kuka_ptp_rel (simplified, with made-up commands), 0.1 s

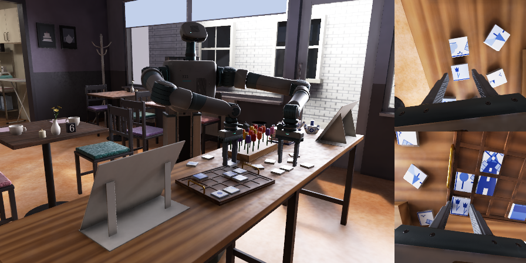R joints 85 9 -105 101 -98 75 72, 515 52 787, 0 0 -100, 35 -93 0, 51. L joints 78 54 -95 101 80 -77 -13, 586 341 779, 0 0 -100, -88 -47 0, 68. Torso joints 665. Base. Camera 1804 -591 1276, -91 33 -23, 34 94 1

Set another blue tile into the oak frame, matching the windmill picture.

R: PTP_REL {A1 -1.59, A2 1.75, A3 1.03, A4 -1.07, A5 1.36, A6 -1.99, A7 -2.72}
R: GRIP(42.2)
L: PTP_REL {A1 -0.90, A2 -0.29, A3 -0.24, A4 -0.63, A5 -0.65, A6 0.87, A7 -0.14}
